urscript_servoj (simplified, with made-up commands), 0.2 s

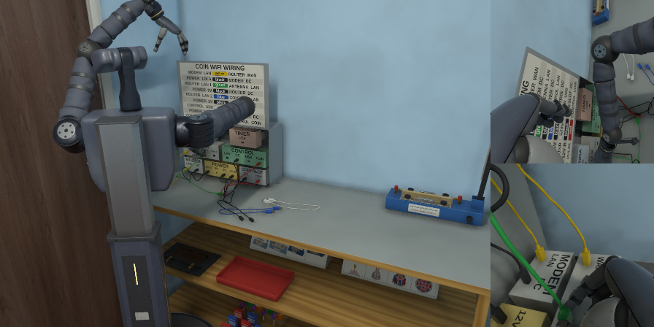R joints 95 32 -126 88 19 -29 39, 692 -163 900, 61 -35 -71, 50 87 1, 3, tips 16 34 124, 17 58 125, 7 46 63, -10 43 56, -22 42 51. L joints 143 -3 -85 42 -46 96 156, 421 -91 1451, 16 16 -97, -13 98 14, 96, tips 15 12 123, 21 -106 124, 4 -106 125, -13 -107 122, -28 -104 102. Torso joints 701. Base. Camera -1350 -372 1599, 94 -1 -35, -2 -100 -3
right: servoj([1.6590, 0.5647, -2.2005, 1.5392, 0.3285, -0.5101, 0.6833])
right: rq_move(247)
right: set_thumb([0.016, 0.034, 0.124])
right: set_index([0.017, 0.058, 0.125])
right: set_middle([0.007, 0.046, 0.063])
right: set_ring([-0.010, 0.043, 0.056])
right: set_little([-0.022, 0.042, 0.051])
left: servoj([2.4925, -0.0603, -1.4879, 0.7331, -0.8110, 1.6817, 2.7247])
left: rq_move(0)
left: set_thumb([0.015, 0.012, 0.123])
left: set_index([0.021, -0.106, 0.124])
left: set_middle([0.004, -0.106, 0.125])
left: set_ring([-0.013, -0.107, 0.122])
left: set_little([-0.028, -0.104, 0.102])
set_torso([0.701])
set_base([0.000, 0.000, 0.0000])

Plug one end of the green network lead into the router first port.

right: servoj([1.6524, 0.5603, -2.2055, 1.4882, 0.3353, -0.4774, 0.6735])
right: rq_move(255)
right: set_thumb([0.020, 0.068, 0.107])
right: set_index([0.022, 0.025, 0.107])
right: set_little([-0.021, 0.041, 0.052])
left: servoj([2.4879, -0.0754, -1.4907, 0.7079, -0.8131, 1.6872, 2.7139])
set_base([0.000, 0.000, 0.0003])
